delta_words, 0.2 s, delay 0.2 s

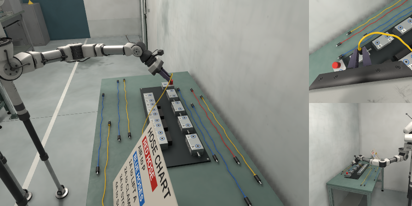R 67 500 1009, 71 69 -17, -23 0 -97, 12. Base. Camera 648, -1 55 84, 100 2 0

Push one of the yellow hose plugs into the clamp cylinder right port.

R right 26 down 51 near 14 tipnear 3 ccw 8 tipright 10 close 12
